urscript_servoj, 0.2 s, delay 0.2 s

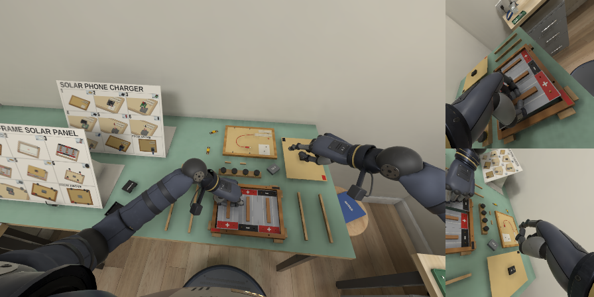R joints 19 66 -31 121 67 -39 -17, 493 -229 190, 33 8 -94, 57 78 27, 0, tips 32 78 94, 29 109 121, 5 40 64, -10 37 59, -22 38 54. L joints 18 22 -44 104 53 -73 -43, 382 12 24, 0 0 -100, -2 100 0, 2, tips 18 -34 106, 19 -57 108, 7 -45 62, -10 -43 56, -22 -42 51. Torso joints 792. Base. Camera 125 8 677, 62 6 -79, 10 -99 0
servoj([0.3309, 1.1566, -0.5493, 2.1060, 1.1611, -0.6722, -0.2883]) # right
rq_move(255) # right
set_thumb([0.032, 0.078, 0.094]) # right
set_index([0.029, 0.109, 0.121]) # right
set_middle([0.005, 0.040, 0.064]) # right
set_ring([-0.010, 0.037, 0.059]) # right
set_little([-0.022, 0.038, 0.054]) # right
servoj([0.3073, 0.3834, -0.7735, 1.8138, 0.9313, -1.2701, -0.7537]) # left
rq_move(249) # left
set_thumb([0.018, -0.034, 0.106]) # left
set_index([0.019, -0.057, 0.108]) # left
set_middle([0.007, -0.045, 0.062]) # left
set_ring([-0.010, -0.043, 0.056]) # left
set_little([-0.022, -0.042, 0.051]) # left
set_torso([0.792])
set_base([0.000, 0.000, 0.0000])

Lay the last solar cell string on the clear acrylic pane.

set_index([0.028, 0.109, 0.121]) # right
set_little([-0.022, 0.038, 0.055]) # right
servoj([0.3140, 0.3802, -0.7731, 1.7990, 0.9428, -1.2771, -0.7578]) # left
rq_move(255) # left
set_thumb([0.018, -0.036, 0.104]) # left
set_index([0.019, -0.052, 0.105]) # left
set_little([-0.021, -0.041, 0.052]) # left
set_base([0.000, 0.000, -0.0001])
